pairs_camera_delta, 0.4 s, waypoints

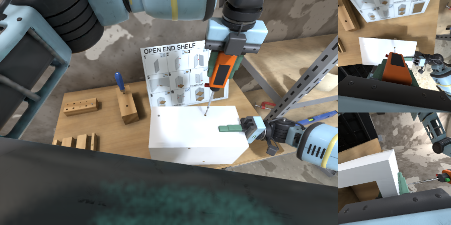R 181 64 534, -100 1 -1, 0 -60 -80, 18. L 134 -106 402, -1 59 80, 99 12 -8, 42. Base. Head 9 53. Camera 627, 0 -60 -80

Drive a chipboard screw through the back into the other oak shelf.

R: position x=+1 y=+1 z=+1 rotation rx=+0.7 ry=-0.6 rz=+0.4 grip=-17 | L: position x=+1 y=+2 z=+2 rotation rx=+0.1 ry=+0.0 rz=+0.0 grip=-10 | base forward=+0 left=+0 turn_left=+0.0
